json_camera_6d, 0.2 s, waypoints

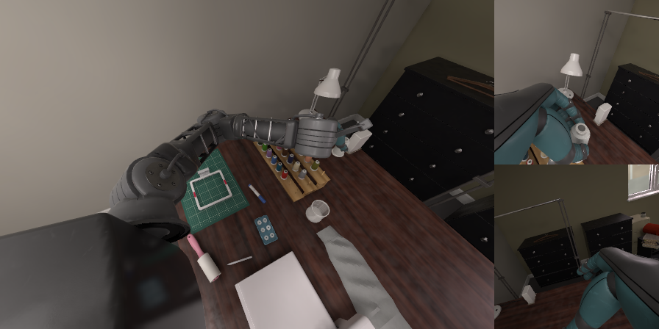R 356 124 101, -4 -20 98, 100 -3 3, 96, tips 15 -12 123, 21 106 124, 4 106 125, -13 107 122. L 287 -65 498, 71 41 57, -1 81 -58, 24, tips 15 -27 124, 24 -65 125, 6 -66 125, -10 -43 56. Base. Camera 846, 0 -57 -82
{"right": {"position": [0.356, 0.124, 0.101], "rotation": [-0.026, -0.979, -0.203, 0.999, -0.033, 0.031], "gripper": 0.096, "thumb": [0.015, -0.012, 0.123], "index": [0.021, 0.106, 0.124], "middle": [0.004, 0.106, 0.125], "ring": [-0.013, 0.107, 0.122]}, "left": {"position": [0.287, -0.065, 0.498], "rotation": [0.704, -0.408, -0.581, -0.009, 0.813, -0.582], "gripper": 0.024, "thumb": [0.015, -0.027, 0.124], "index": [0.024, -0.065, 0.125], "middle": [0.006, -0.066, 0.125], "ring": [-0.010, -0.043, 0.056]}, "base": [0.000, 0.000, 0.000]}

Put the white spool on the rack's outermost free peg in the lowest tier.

{"right": {"position": [0.355, 0.125, 0.100], "rotation": [-0.026, -0.979, -0.204, 0.999, -0.033, 0.030], "gripper": 0.096, "thumb": [0.015, -0.012, 0.123], "index": [0.021, 0.106, 0.124], "middle": [0.004, 0.106, 0.125], "ring": [-0.013, 0.107, 0.122]}, "left": {"position": [0.287, -0.064, 0.498], "rotation": [0.705, -0.408, -0.580, -0.007, 0.813, -0.582], "gripper": 0.009, "thumb": [0.016, -0.042, 0.119], "index": [0.023, -0.057, 0.123], "middle": [0.006, -0.058, 0.123], "ring": [-0.010, -0.042, 0.056]}, "base": [-0.006, -0.001, 0.074]}
